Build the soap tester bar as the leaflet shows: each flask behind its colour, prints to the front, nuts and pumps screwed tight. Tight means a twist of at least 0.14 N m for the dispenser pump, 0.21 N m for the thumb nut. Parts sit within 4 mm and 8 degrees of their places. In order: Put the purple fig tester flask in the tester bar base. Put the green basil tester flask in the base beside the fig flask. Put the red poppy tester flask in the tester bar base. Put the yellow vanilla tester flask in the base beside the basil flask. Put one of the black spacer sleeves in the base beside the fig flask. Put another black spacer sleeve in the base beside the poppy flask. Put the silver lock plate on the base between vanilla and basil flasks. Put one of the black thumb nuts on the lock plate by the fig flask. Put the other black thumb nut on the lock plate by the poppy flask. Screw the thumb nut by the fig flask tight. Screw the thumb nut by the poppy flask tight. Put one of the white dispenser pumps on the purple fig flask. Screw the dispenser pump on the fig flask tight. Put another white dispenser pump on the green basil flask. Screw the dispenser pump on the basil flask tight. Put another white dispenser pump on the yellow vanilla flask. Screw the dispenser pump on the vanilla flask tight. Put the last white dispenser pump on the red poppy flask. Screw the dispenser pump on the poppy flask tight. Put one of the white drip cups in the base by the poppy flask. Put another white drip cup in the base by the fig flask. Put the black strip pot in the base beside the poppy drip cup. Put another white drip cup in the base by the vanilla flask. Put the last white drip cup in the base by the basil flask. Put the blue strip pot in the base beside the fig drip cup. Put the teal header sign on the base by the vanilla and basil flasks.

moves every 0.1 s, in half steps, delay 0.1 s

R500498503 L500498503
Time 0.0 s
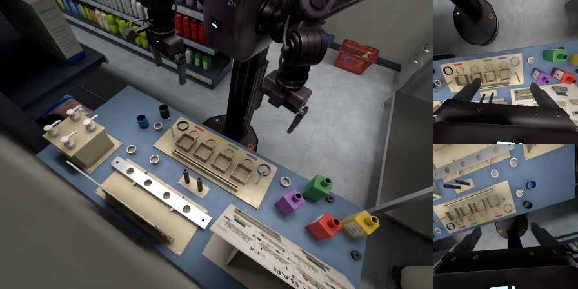C557 R471604383500600500429500571110e472514466 L550610344500600500571500429110e611529388

R500496503 L500494503
R500486503e501490496 L500486503e497486497
R499472504e500474497 L500472503e498472496
R499460504e498464496 L500460506e498462496
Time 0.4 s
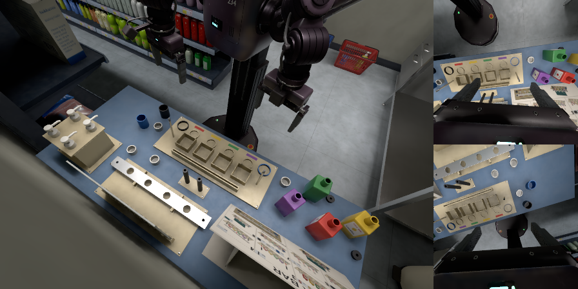C557 R471602383500600500429500571110e472513466 L550608344500600500571500429110e611528388

R502454504e500460497 L500452506e497458497
R502448504e504458498 L500448503e494454500
R500452503e503460497 L500452503e496456499
R500458503e500462494 L500458503e497458497
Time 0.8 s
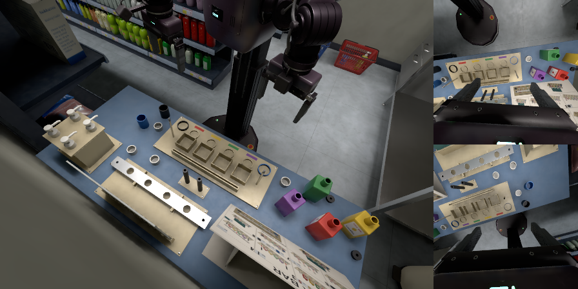C557 R471592383500600500429500571110e472504466 L550598344500600500571500430110e611519389

R500460503e500462494 L500458503e497460495
R499458504e501462496 L500458503e495458496
R499458504e501462496 L499458504e497460497
R499458504e501462496 L500458506e497460497
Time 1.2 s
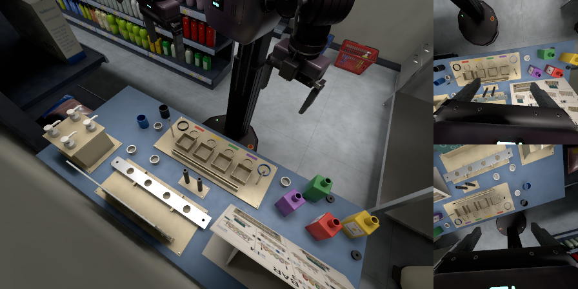C557 R471583383500600500429500571110e472495466 L550589344500600500571500429110e611510389

R500458503e500462494 L499458504e497460497
R502460504e500462494 L500460503e497460495
R502458504e500462494 L500458503e497458497
R500460503e500462494 L500460503e497460497
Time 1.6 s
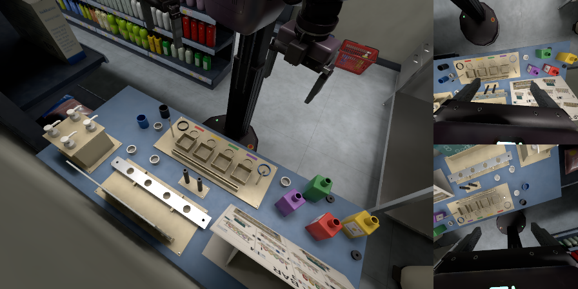C557 R471574383500600500429500571110e472486466 L550580344500600500571500429110e611501389

R499460504e500462494 L500460503e498460496
R499464504e500462494 L500462506e497460495
R499470504e498464490 L500470506e499462492
R502484504e498478490 L500482503e499478492
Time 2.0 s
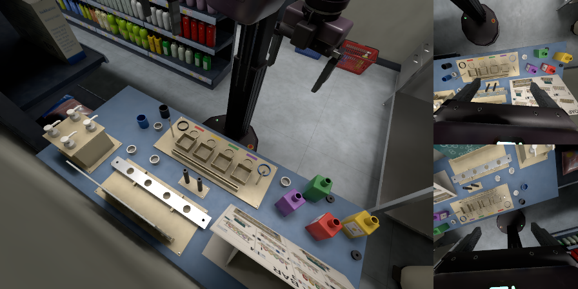C557 R471566383500600500429500571110e472477466 L550572344500600500571500429110e611492389

R500494503
hold
hold
hold
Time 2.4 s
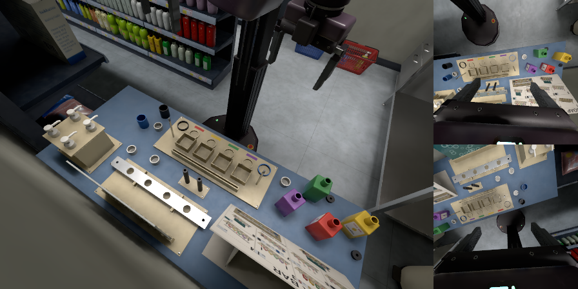C557 R471565383500600500429500571110e472474466 L550571344500600500571500429110e611489388

L500496506
B500502504
B498510517
B496520534
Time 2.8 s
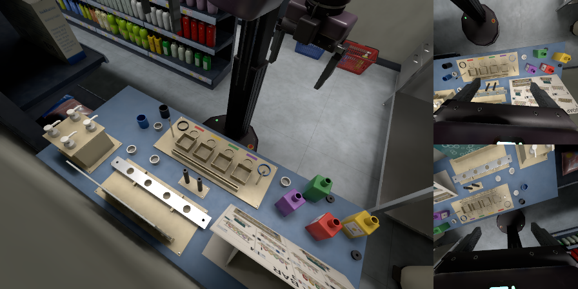C557 R472564383500600500428500570110e472474465 L551570344500600500572500430110e612489388

B494529549
B494533556
B494532554
B495526544
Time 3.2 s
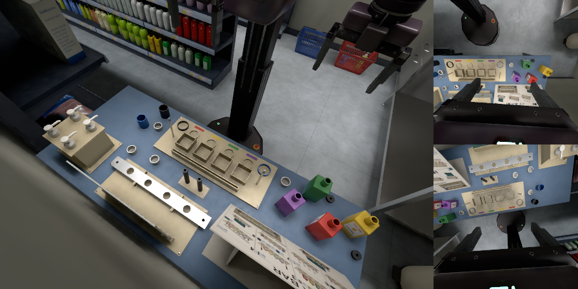C557 R498565366500600500419500558110e483474450 L582571340500600500581500442110e632489393

B497516527
hold
hold
hold
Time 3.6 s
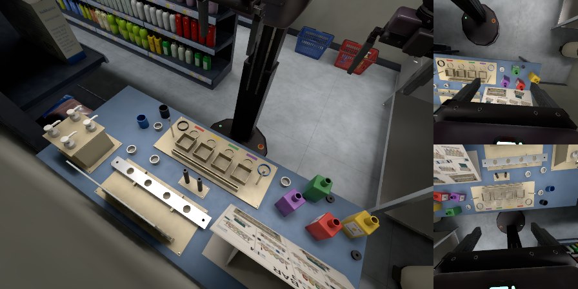C557 R510564361499600500415499553110e491474442 L596571340500600500585500447110e645489397

hold
hold
hold
hold
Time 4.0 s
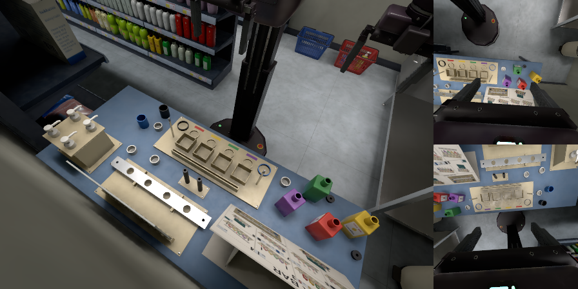C557 R509565361500600500415500553110e492474441 L594570340500600500585500447110e644489397

hold
hold
hold
R499500504 L497498503
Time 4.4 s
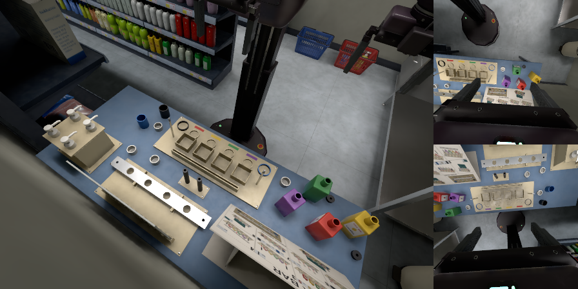C557 R509564361500600500415500553110e492474442 L595570341500600500585500447110e645489397

hold
hold
hold
hold
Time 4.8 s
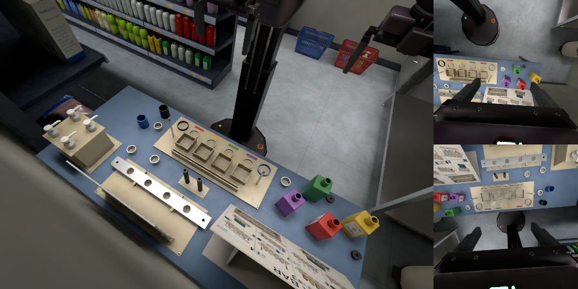C557 R510565361500600500415500553110e492474441 L595571340500600500585500447110e644489397

hold
L499498504
R497498503 L502500501500498503500
L507502498499494507500
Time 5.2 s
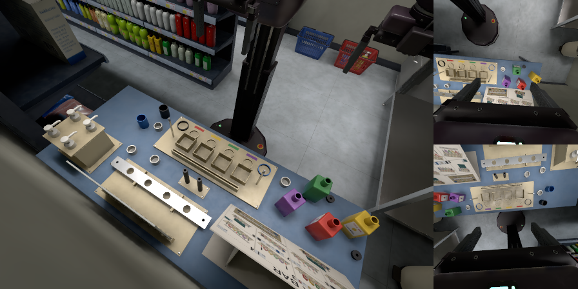C557 R509565361500600500415500553110e492474442 L595570340500600500585500447110e644489397

L511504496501492508500
L514504493499492510500
L514508493500490513500
L514512493501488514500e528536498
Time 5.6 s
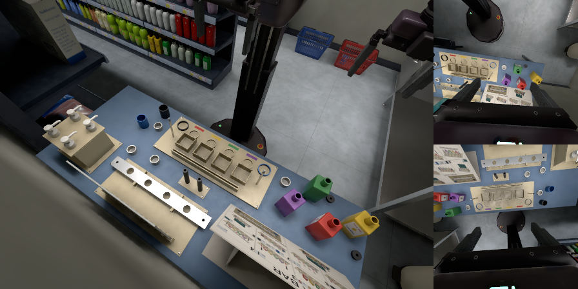C557 R509565361500600500415500553110e492474441 L597572338492600500588507452110e648493398

L512516492503488515500e531544495
L511522491503488518500e531548495
L509528489503486518500e531552495
L503534490504488520500e529558491
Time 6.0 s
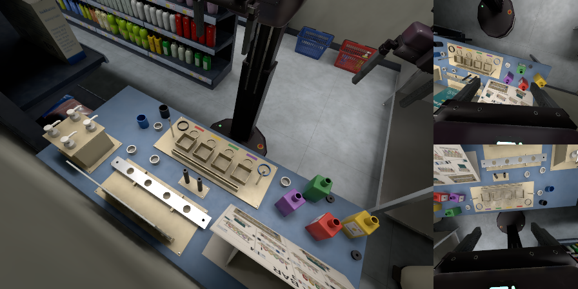C557 R509564361500600500415500553110e492474441 L600576336479598501590519461110e655502399

L497540492506490521500e525564487
L491542492507492519500e521566481
L481546494508494518500e515566473
L471550494508496518500e509568468
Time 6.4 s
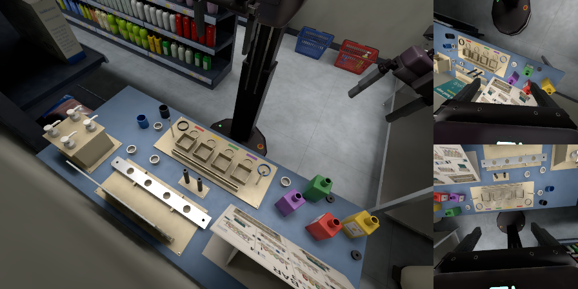C557 R509564361500600500415500553110e492474442 L599586333464593504589535469110e661515397

L463552494508498515500e503568463
L456552496508502512500e495564456
L450550497508506509500e488558450
L444548497506508508500e478552446
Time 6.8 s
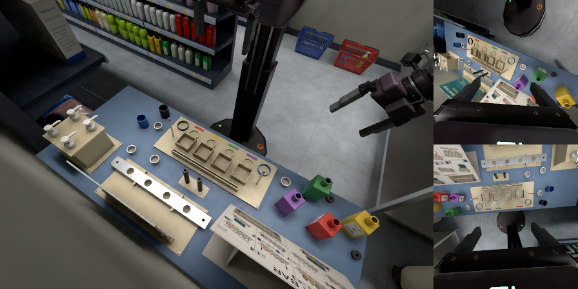C557 R509564361500600500415500553110e492474442 L591598331454588510584547472110e662530389

L443544499506510505500e473542445
L445540500504512501500e467530443
L449538498501514496500
L454532495499514492500
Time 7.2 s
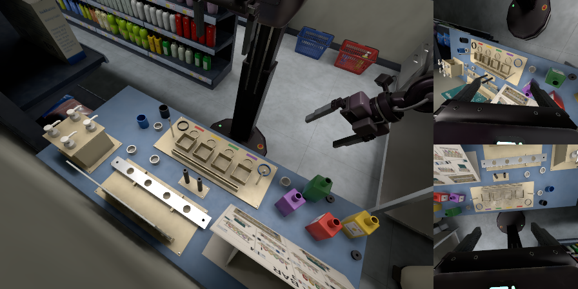C557 R509564361500600500415500553110e492474442 L579608330453587518580550467110e657539378

Re501504493 L461526493498514490500e456502444
L468522488495516488500e457488449
L476516479490516484500e451476450
L487510475489512480500e453474457
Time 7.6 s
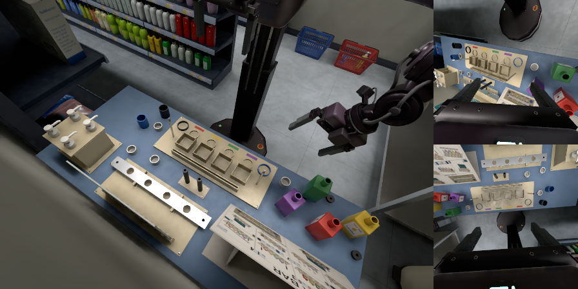C557 R509564361500600500415500553110e491474442 L571614327463591521580543457110e649540367

L498508475489510480500e456470465
L506500471487510481500e461464472
L513492466487508481500e463464476
L517490468487506481500e463464479
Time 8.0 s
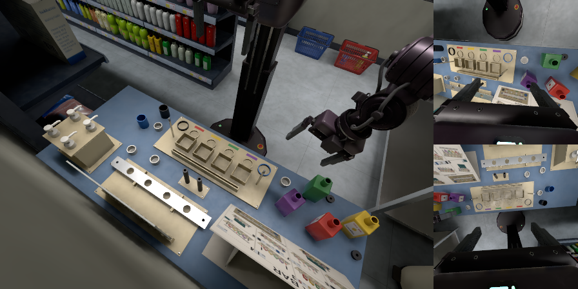C557 R509565361500600500415500553110e491474442 L571615320478596515581527448110e640533359

L519486466487504481500e469464484
L520484467486502483500e471464488
L522482471487502484500e475468492
L519482474489502488500e478470495
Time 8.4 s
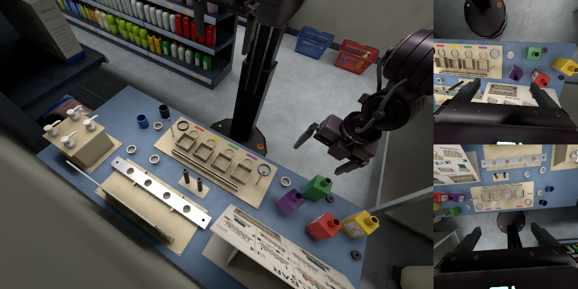C557 R509565361500600500415500553110e491474442 L575612312492599507582510444110e634525356

L518484479491500489500
L515486486494500492500
L509490492497500495500
L505494497497500497500
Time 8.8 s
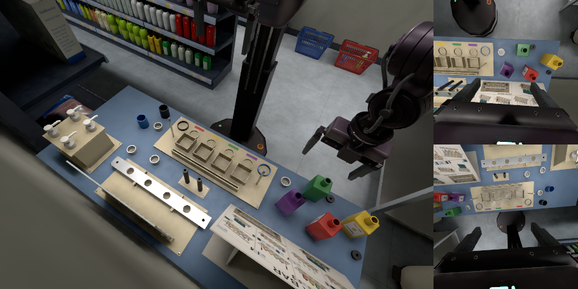C557 R509564361500600500415500553110e491474442 L579609307499600501582502443110e632521356

hold
hold
hold
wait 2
L499496507e491490498
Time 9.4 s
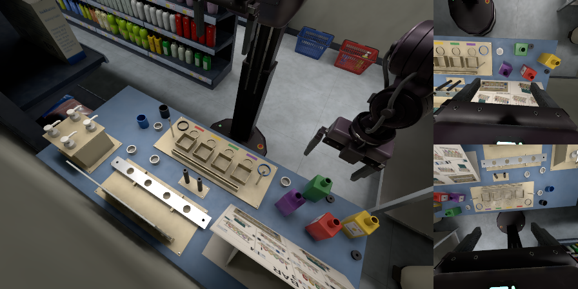C557 R509564361500600500415500553110e491474442 L580609306500600500582500443110e632521356

Le491490498
hold
hold
R496500507500502500500 L500502503500502500491
R478508516500512500500 L496524499498508499500
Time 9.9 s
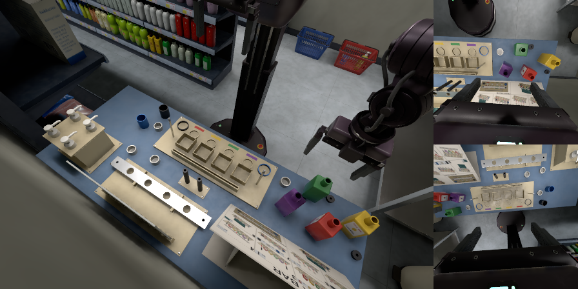C557 R509564361500600500415500553110e491474442 L579609307500600500582500443110e631519356

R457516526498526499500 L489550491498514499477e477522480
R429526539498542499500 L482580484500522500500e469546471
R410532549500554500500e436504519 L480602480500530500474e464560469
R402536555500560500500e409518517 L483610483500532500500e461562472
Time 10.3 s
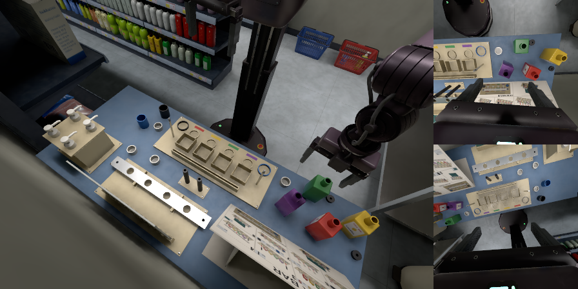C557 R500568366500600500427500568110e484473445 L578620304500600500576500434092e628525353

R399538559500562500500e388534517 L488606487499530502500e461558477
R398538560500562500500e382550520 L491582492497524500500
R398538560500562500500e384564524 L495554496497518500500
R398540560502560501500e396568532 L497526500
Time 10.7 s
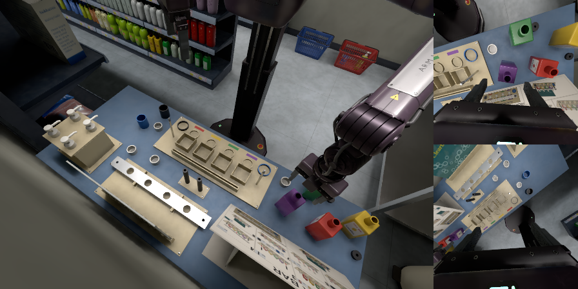C557 R478577377501600499465501594110e461480451 L575642301501600500560500420080e620536348

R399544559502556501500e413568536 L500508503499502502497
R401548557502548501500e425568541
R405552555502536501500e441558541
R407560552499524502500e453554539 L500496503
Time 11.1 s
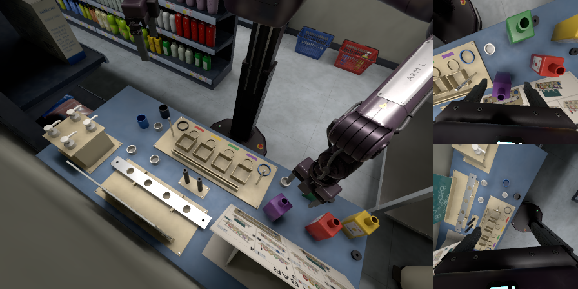C557 R456587389501600500507500600110e440495461 L574646300500600500556500417080e619538347

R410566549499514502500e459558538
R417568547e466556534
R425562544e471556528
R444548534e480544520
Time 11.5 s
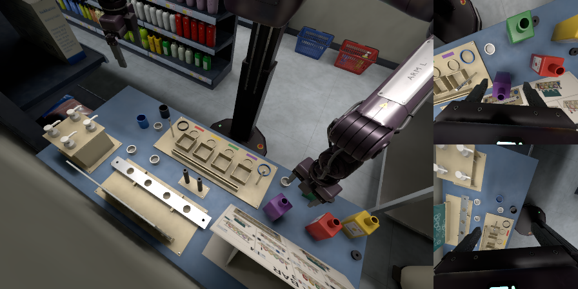C557 R436601400501600500519500598110e430507471 L574646300500600500556500417077e619538347

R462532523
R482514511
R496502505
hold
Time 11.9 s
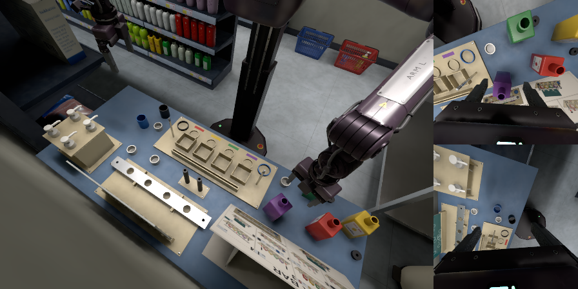C557 R427609405500600500519500598110e427514475 L574646300500600500556500417077e619538347

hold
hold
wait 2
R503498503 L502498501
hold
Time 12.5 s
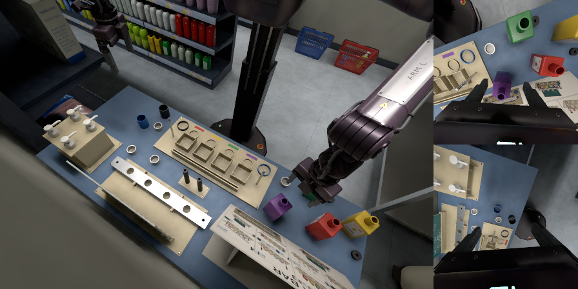C557 R427609405500600500519500598110e427514475 L574646300500600500556500417077e619538347

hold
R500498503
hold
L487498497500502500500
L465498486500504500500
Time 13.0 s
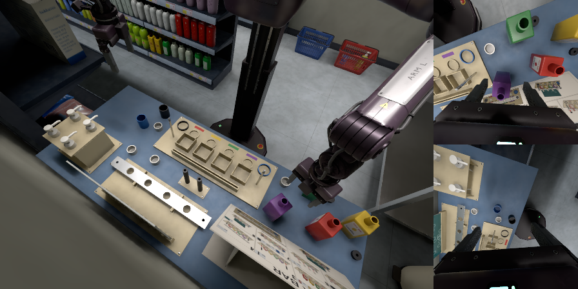C557 R427609405500600500519500598110e427514475 L574646300500600500556500417077e619538347

L450500481500504500500
L449500483500504500500
L464510487
L485528495
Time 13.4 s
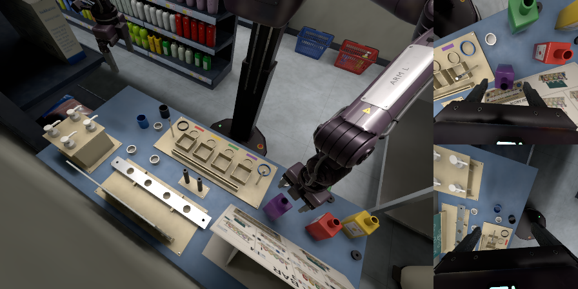C557 R427609405500600500519500598110e427514475 L565646296500600500554500416077e609539344

L500546500
L502558501
L503558503
L500548503
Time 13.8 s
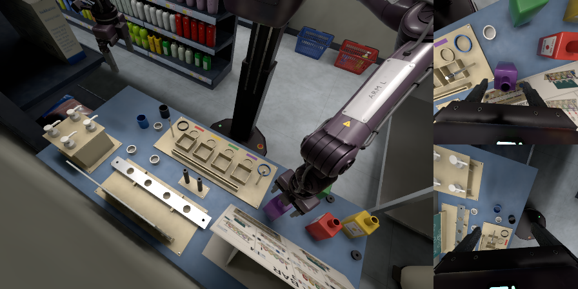C557 R427609405500600500519500598110e427514476 L563656295500600500554500416077e604545343

L500532503498500499460
L500512503500500500460
L502500501500500500460
hold
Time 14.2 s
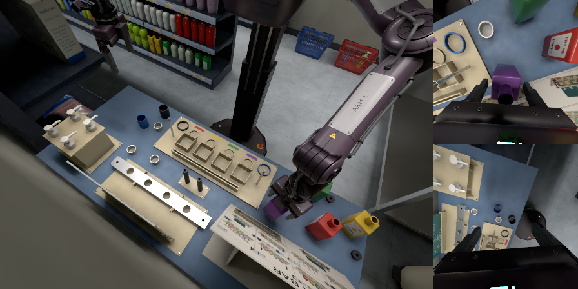C557 R427609405500600500519500598110e427514475 L563663295500600500554500416077e601550344

hold
L502498504500500500460
L502498504500500500460
L502498501500500500490
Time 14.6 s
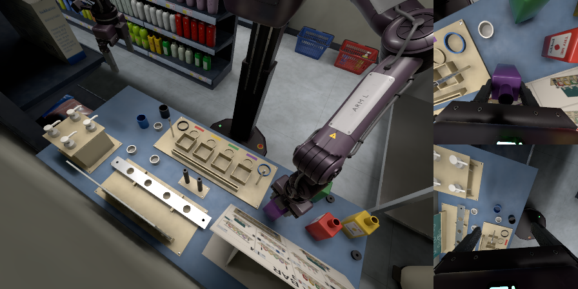C557 R427609405500600500519500598110e427514475 L563663295500600500554500416056e601550344

L502498501500500500490
L502498504500500500490
L502498504
hold
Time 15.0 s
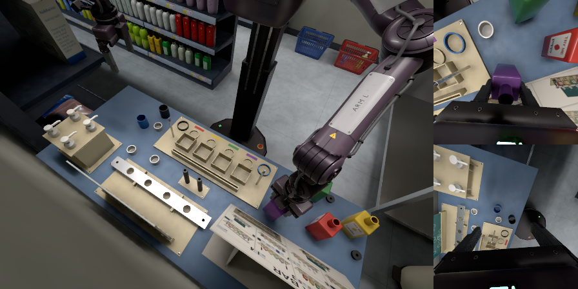C557 R427609405500600500519500598110e427514475 L563663295501600500554500416056e601550344

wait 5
L503498503
hold
hold
hold
L500476506500506500500
L494456510500512500500
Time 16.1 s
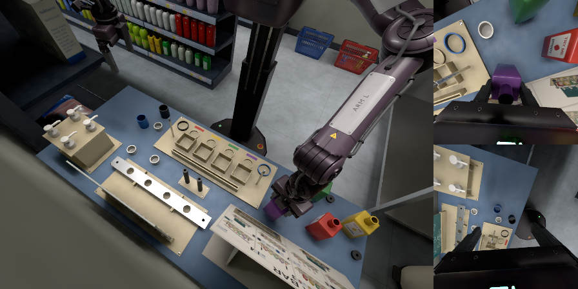C557 R427609405500600500519500598110e427514475 L563663295501600500553500415056e601550344

L473454522499524502500
L452462535500540500500
L427464548500556500500
L408462561500566500500
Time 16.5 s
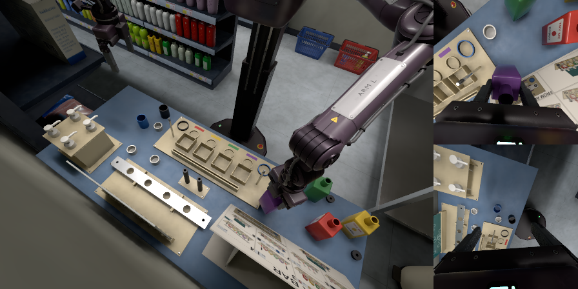C557 R427609405500600500519500598110e427514475 L556654300500600500531500405056e603544343

L410462570500570500500
L426462576500570500500
L461466585500566500500
L490472589500560500500e503468503
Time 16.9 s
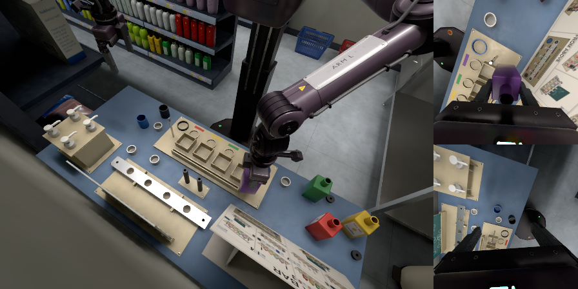C557 R427609405500600500519500598110e427514475 L537646316500600499479499402056e596538343

L502486571502546501500
L502500547502532501500
L500516524501518498500
L499526510501508498500
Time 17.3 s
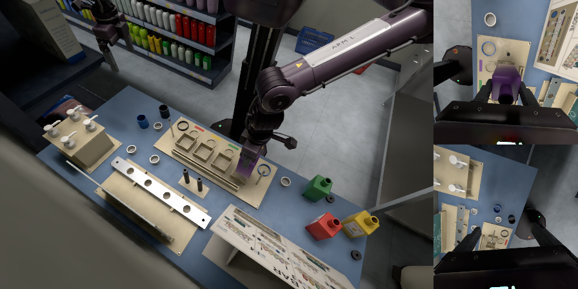C557 R427609405500600500519500598110e427514476 L537645329500600500449499414056e598533343

L497528503500504500500
L500522503
L503510503
hold
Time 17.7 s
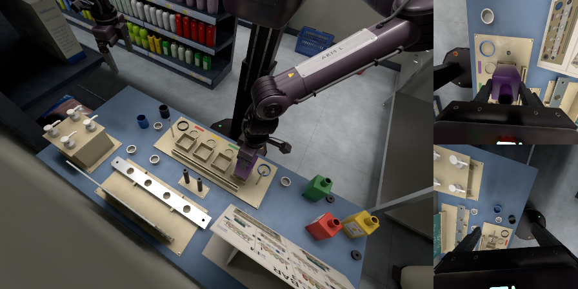C557 R427609405500600500519500598110e427514476 L536651330500600500447500415056e595536343

hold
hold
hold
hold
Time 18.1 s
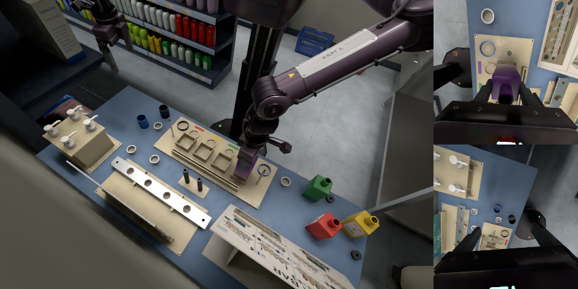C557 R427609405500600500519500598110e427514476 L536651330500600500447500415056e595536343

L502498501
L503498500
hold
L502498501
hold
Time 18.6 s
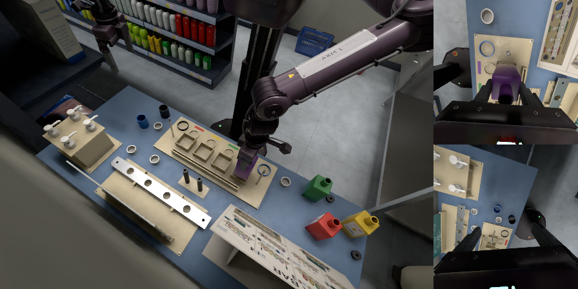C557 R427609405500600500519500598110e427514476 L536651329500600500447500415056e595537343

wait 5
R503498503
hold
R503498503
hold
hold
L500506503
L496518505e491522498
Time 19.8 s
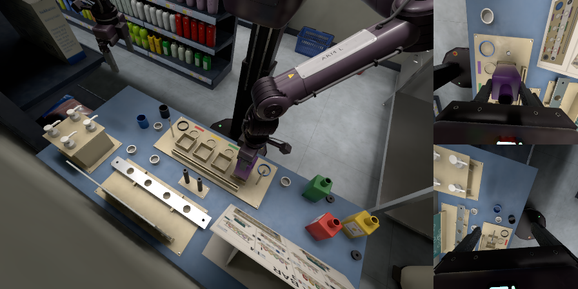C557 R427609405500600500519500598110e427514476 L536651329500600500447500415056e595537343

L498526506e493536496
L502532501
L503532500
L502528501499498502512
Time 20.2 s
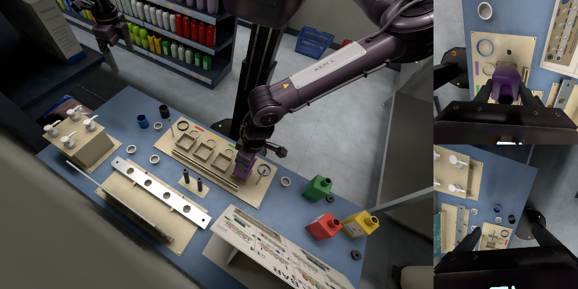C557 R427609405500600500519500598110e427514476 L536658330500600500447500415056e594542343

L503516503
R503498503 L503502503500500500500
hold
hold
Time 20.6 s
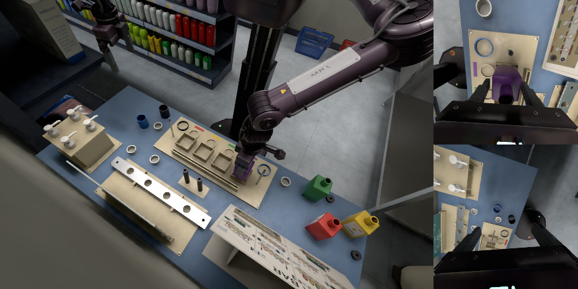C557 R427609405500600500519500598110e427514476 L536660330500600500448500415068e593545343

hold
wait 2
L502476501
L502452501
L503440500
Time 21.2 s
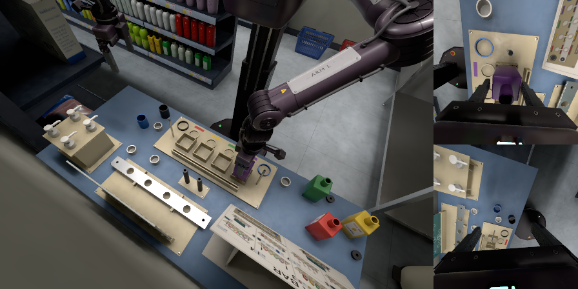C557 R427609405500600500519500598110e427514476 L536659330500600500447500415068e594544343

L504440501
L510442501
L517448499500500500503e519470503
L546464489500502500500e537474506
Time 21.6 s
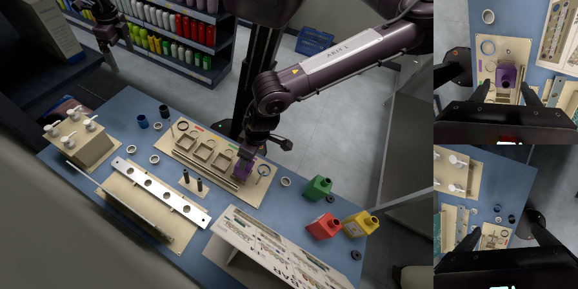C557 R427609405500600500519500598110e427514476 L536646330500600499447499415068e599537343

L578478480500502500504
L604490474
L621496470500502500500e594514526
L628500468500504500500e598518534
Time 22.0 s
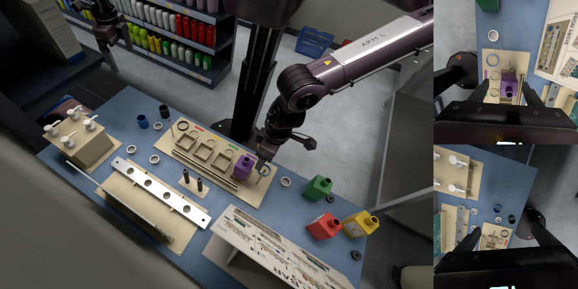C557 R427609405500600500519500598110e427514476 L551640326500600499447499415072e613533346

L625500468500504500504e592522540
L622498468
L622500468501502498500
L614498472
